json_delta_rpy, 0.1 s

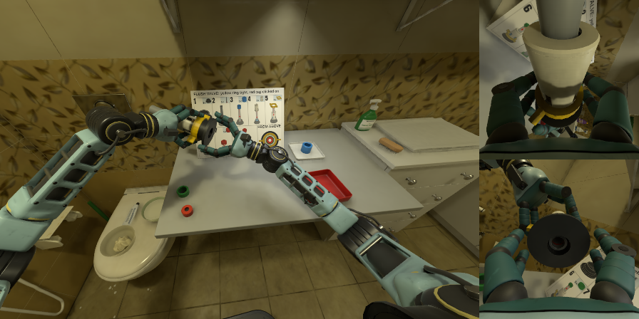R 588 -15 1045, 46 85 27, 67 -53 53, 102, tips 19 -59 131, 19 59 131, -19 59 131, -19 -59 131. L 616 40 1061, 61 -67 -42, 20 -38 90, 45, tips 19 31 130, 19 -30 130, -19 -44 131, -19 43 131. Base. Head -11 41. Camera 137 -17 1323, 73 -15 -66, -20 -98 0

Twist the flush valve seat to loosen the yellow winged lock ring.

{"right": {"grip": 0.71}, "left": {"grip": 0.27}}
